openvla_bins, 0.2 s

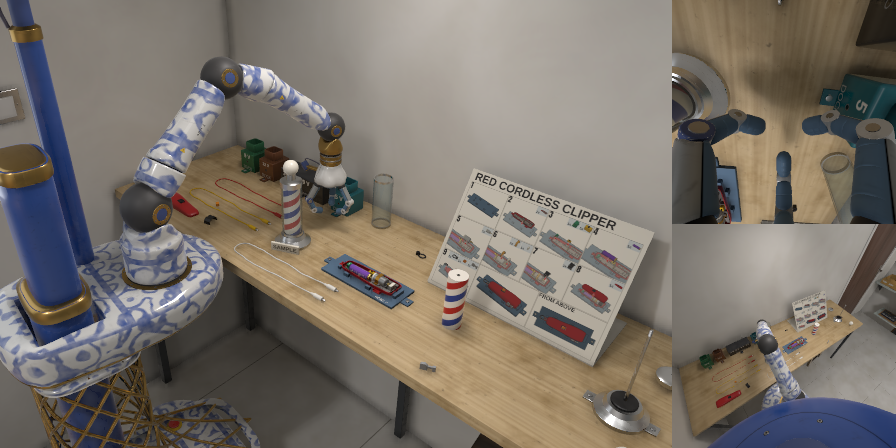R -16 -39 1654, -1 86 51, 92 -19 35, 45, tips 0 -30 133, 26 15 132, -26 15 132. Base. Camera 872, 1 -86 -52

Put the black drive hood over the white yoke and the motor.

94 116 148 128 126 126 80 128 128 128 128 128 128 128 128 128 128 128 128
